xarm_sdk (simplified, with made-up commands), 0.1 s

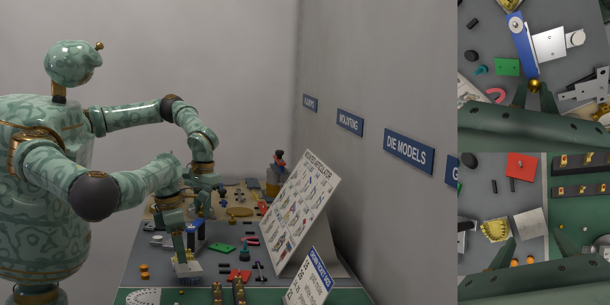R 418 -220 932, 20 3 -98, 15 -99 0, 73. L 479 48 954, 1 1 -100, -69 73 0, 23. Base. Camera 441 -1476 1426, 7 98 -19, 100 -7 3
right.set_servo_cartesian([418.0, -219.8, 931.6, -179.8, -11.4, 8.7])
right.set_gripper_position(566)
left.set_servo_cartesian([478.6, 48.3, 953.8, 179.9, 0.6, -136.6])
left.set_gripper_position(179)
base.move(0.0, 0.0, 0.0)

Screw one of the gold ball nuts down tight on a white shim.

right.set_servo_cartesian([417.8, -220.1, 931.6, -179.8, -11.5, 8.7])
left.set_servo_cartesian([478.2, 48.2, 954.2, 179.9, 0.6, -135.6])
left.set_gripper_position(103)
base.move(-0.1, 0.1, 0.0)
